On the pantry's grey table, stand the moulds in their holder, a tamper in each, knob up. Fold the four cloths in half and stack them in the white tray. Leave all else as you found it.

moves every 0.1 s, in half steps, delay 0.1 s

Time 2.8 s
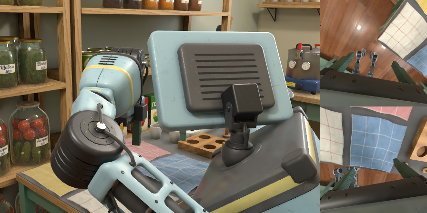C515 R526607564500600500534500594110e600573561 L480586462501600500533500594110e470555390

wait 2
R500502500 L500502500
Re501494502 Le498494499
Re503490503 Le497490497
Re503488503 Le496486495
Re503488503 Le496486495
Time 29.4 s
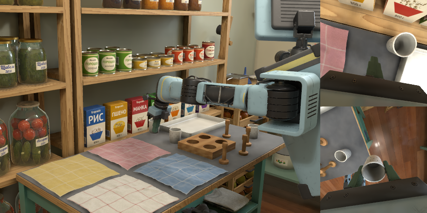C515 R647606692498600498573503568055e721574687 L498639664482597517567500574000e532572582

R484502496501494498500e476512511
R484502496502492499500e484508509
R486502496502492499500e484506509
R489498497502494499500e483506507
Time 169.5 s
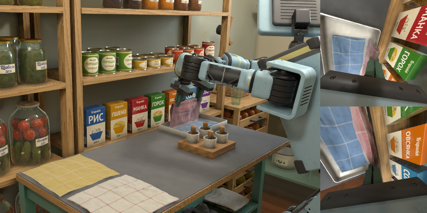C515 R555616734477595522430468564002e644570732 L525618699477595521429469563002e533555611

R518514484504500507500 L516514485506500506500
R519514486506500506500 L516514485506500506500
R516516485506498506500 L516516485506500506500
R516516485506500506500 L517518486507500508500
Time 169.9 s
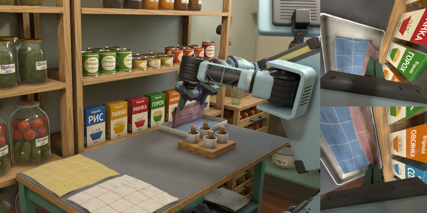C515 R559620731472592525431462562002e649573735 L529621696472592526431462562002e531555607

R517518486507500508500 L515518487507500508500
R515520487507500508500e517504509 L515518487506500506500
R514520485506500506500e517506507 L516520485506500506500
R517518486506500506500 L514520485507500508500
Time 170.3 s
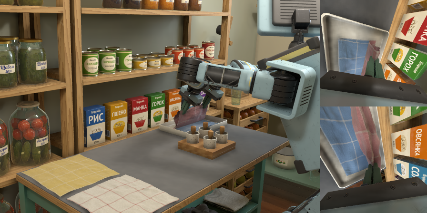C515 R562624728466589530434455560002e653575737 L532625693467589531434455560002e530556604

R516520485506500506500 L515520487507500508500
R517520486506500506500 L517520486506500506500
R516518485506500506500 L516518485506500506500
R514518485506500506500 L514518485506500506500
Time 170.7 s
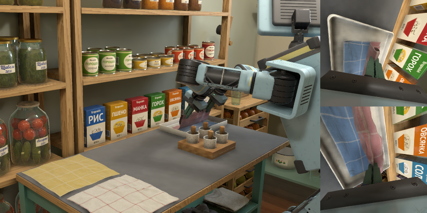C515 R566628725462586535436448557002e656578738 L536630690462585535436448557002e529558602

R517518486506500506500 L515520487504500507500
R517518486504500507500 L515520487504500507500e501506502
R515518487504500507500 L515518487506500506500
R513518488506500505500 L513516488506500505500
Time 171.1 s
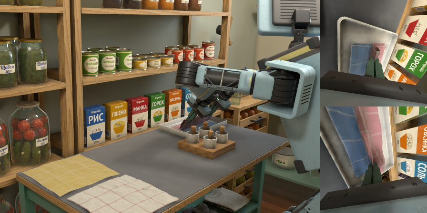C515 R569632722457582538439443555002e659582738 L539634687457582539439442555002e529560602

R513516488506500505500 L511516488503500503500
R512514490504500505500 L512514490504500505500
R512514490503500503500 L512514490504500505500
R510512491503500503500 L512514490503500503500
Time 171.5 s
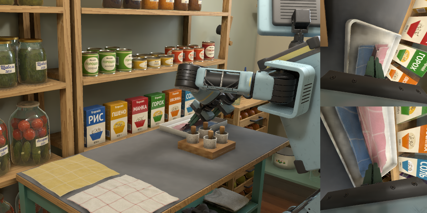C515 R572635719455579541441439553002e661585738 L542637684455579541441439553002e528563602

R510512491503500503500 L510514491503500503500
R510514491503500503500 L508512493503500503500
R508510493 L506510494
R505506496501500502500 L506508494501498502500
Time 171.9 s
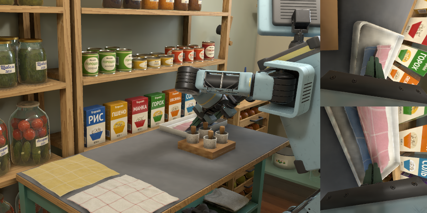C515 R574638717453577543442437552002e662587738 L544640682453577543442437552002e528565601

hold
hold
R500500500
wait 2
R501502498 L500500500
R503504497 L501502498
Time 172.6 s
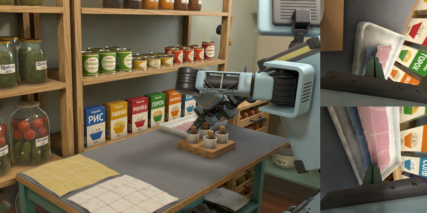C515 R574638717453577543443436552002e662587738 L544640682452577542442436551002e529566602

R503504497 L503504497
R503502497 L503504497
hold
hold
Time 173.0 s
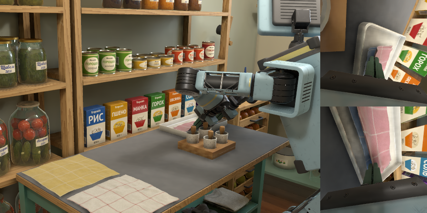C515 R575639716452577543443436552002e663588738 L545641682452577542442436551002e529566602

hold
R497498503500500500518 L499498502500502500518
R495494506 L495494504
R495494504e494490502 L493492504
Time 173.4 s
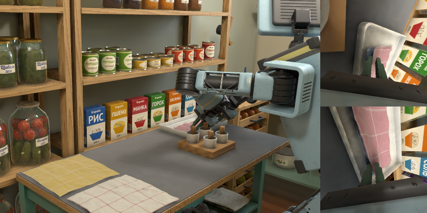C515 R574639717453577543443436552020e662587738 L544640682453577543443436552020e528566602

R495496504
L499498502
hold
hold
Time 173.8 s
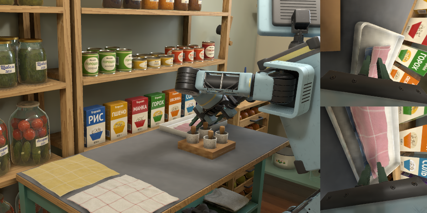C515 R574638717452577543443436552020e662586738 L544639682453577543443436552020e528565601

hold
R503496497 L503496497
R506490494 L506492494
R510484493 L508486491e499486498
R512480490 L512480490e499482498
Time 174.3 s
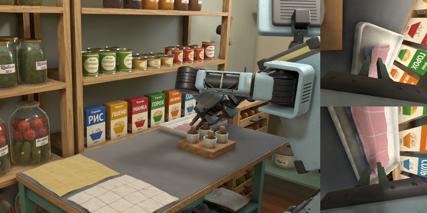C515 R575636716452577543443436552020e662585739 L545638681453577543443436552020e528564601

R512472490499500496500 L512470490497498497500e499478496
R510462493496500493500 L510462491494498494500e498472492
R503452497491500490500 L505454496491500490500e496464489
R498446501487500485503 L500448500487500485503e498458488
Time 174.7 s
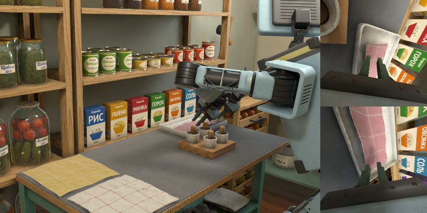C515 R577628715456581540440441554020e662581740 L547629680456581539440441554020e528558600

R494450506486500483500 L495450504485500484500
R490456509484500482506 L492454507484500482506
R487470512481500481500 L487468512481500481500
R482478518481500479507 L482478516481500479507
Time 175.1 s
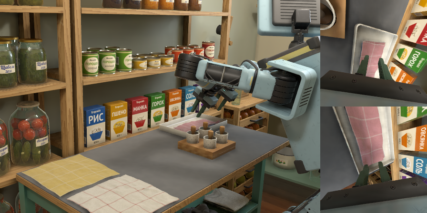C515 R575618716468590529433457560028e659574740 L545620681468590529433457560028e528551599

R479484521480500477500 L481484519480500477500
R479486519481500479506 L479486519481500479506
R479486519483500480500 L480486517481500479500
R480484517483500480505 L482484516481500479505
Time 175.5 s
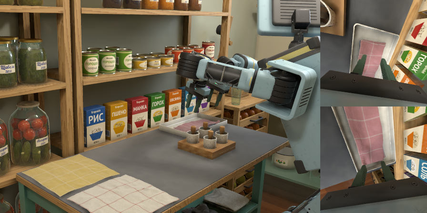C515 R571615721484598515427478565041e652570737 L541616685484598514427479565041e530551603

R484486515483500480500 L484486515483500480500
R485488513485500484503 L486488515486500483503
R487490512490502486500 L489490512488500489500
R490492509493502490500 L492490509491500492500
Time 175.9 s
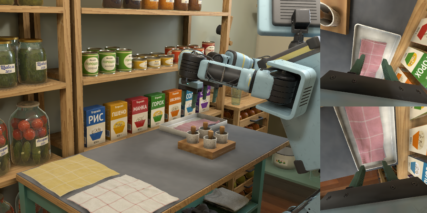C515 R567612723497600503426496567049e644568732 L537614688497600503426496567049e533552610

R494494506494500494500 L493494504494500494500
L494498502496500495500
R499498502499500498500
L500500500
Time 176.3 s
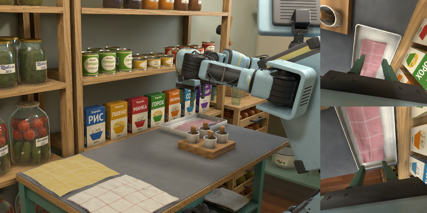C515 R566611724500600500426501567049e642567731 L536613689501600500426501567049e534553612

R500500500
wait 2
B500501500
B500502500
B500504500
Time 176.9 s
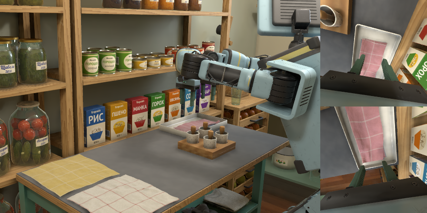C515 R566611724500600500426501567049e642567730 L536613689501600500426501567049e534553612

B500507500
B500509500
B500510500
B500511500
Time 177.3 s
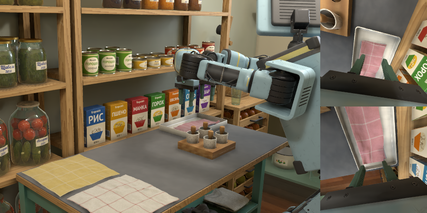C515 R564611722500600500426500567049e639567728 L534613687501600500426501567049e532553609

B500513500
B499515500
B499517500
B500519500
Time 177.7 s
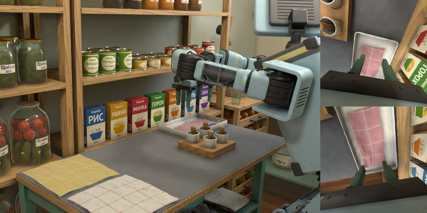C515 R560611717500600500426501567049e635567723 L530613682501600500426501567049e527553604

B500520501
B500521501
B500523500
B499525500
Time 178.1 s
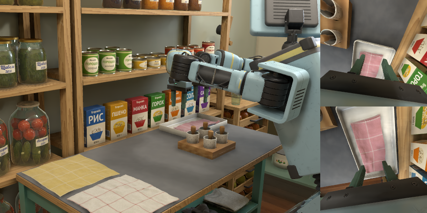C515 R554611710500600500426501567049e628567716 L524613675501600500425501567049e521553597

B499526500
B500528500
B500529500
B499530500
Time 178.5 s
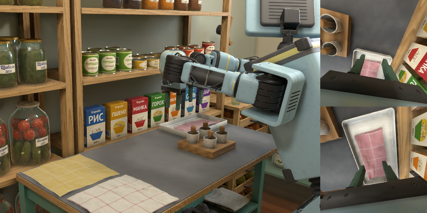C515 R546611701500600500426500567049e620567707 L516613666501600500425501567049e513553588

B499531500
B500532501
B500533501
B499535500
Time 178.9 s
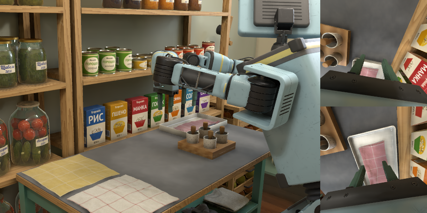C515 R536611690500600500426500567049e611567696 L507613655501600500425500566049e503553577

L500500500 B499535500
B499536500
B500537500
B500537500
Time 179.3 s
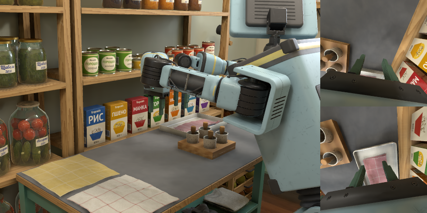C515 R526611678500600500426500567049e600567684 L496613643501600500425501566049e493553565

B499538501
B499539501
B499539500
B500539500
